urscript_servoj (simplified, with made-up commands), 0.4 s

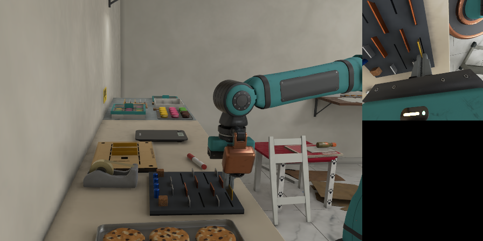R joints 8 -15 115 0 80 -78, 493 -64 55, 0 0 -100, -94 35 0, 2. Base. Camera 999 682 404, -43 -88 -20, -90 43 3
servoj([0.1480, -0.2683, 2.0045, 0.0015, 1.4009, -1.3566])
rq_move(251)
set_base([0.000, 0.000, 0.0000])

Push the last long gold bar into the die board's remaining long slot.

servoj([0.2841, -0.1936, 1.8802, -0.0054, 1.4497, -1.2165])
rq_move(255)
